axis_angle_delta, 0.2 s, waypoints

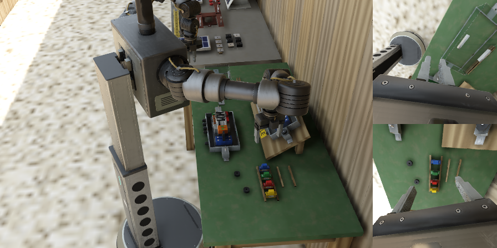R 401 -353 224, 0 1 -100, 99 -12 0, 89. L 399 345 229, 0 0 -100, 99 -13 0, 20. Base. Camera -378 -1313 1329, 30 70 -65, 90 -44 -5

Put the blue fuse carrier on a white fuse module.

right position: -0.3 0.5 0.4; rotation: -0.81 -0.58 -0.11 1.0
left position: -0.4 0.6 -0.1; rotation: -0.58 -0.21 0.79 0.7
base: -4.7 -0.4 10.2
